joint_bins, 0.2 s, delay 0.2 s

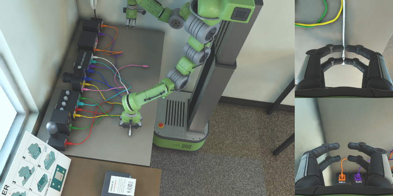R joints 10 -8 31 92 113 156 13, 444 -261 75, 0 0 -100, 0 100 0, 17, tips 18 -17 131, 18 17 130, -18 17 131, -18 -16 131. L joints 46 -7 28 87 128 143 85, 341 447 25, 1 -8 -100, -99 -10 0, 2, tips 18 11 129, 18 -8 128, -18 -8 128, -18 8 128. Torso joints 706. Base. Camera 272 1160 1337, 0 -57 -82, -99 -11 8

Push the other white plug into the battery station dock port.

128 128 128 128 128 128 128 36 128 128 128 128 128 128 128 128 128 128 128 128 128 129 125 127 132 123 131 4 128 131 131 128 121 133 128 121 133 128 135 133 128 128 128 128
